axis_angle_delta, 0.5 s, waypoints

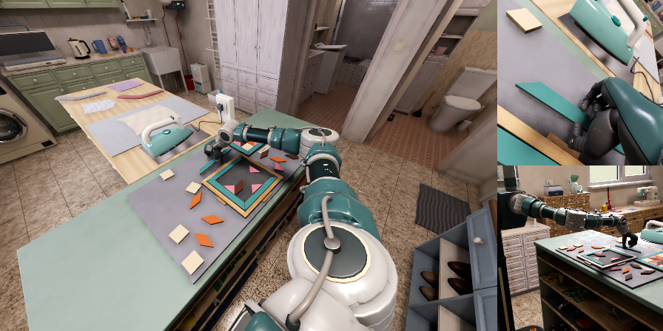R 621 -398 32, -1 -1 -100, 99 13 -1, 10, tips 18 29 107, 18 63 108, 6 44 66, -10 40 59, -21 40 53. Base. Head -48 44. Camera 109 -67 574, 48 -54 -70, -75 -66 0

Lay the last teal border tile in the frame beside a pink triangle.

position: -5.3 -3.2 2.3; rotation: 0.02 0.00 1.00 26.6; gripper: 0.0; thumb: 0.0 0.5 -0.3; index: 0.1 -0.7 -0.3; middle: 0.0 0.1 -0.3; ring: 0.0 0.1 -0.2; little: 0.0 0.1 -0.2
base: 0.0 0.0 0.0
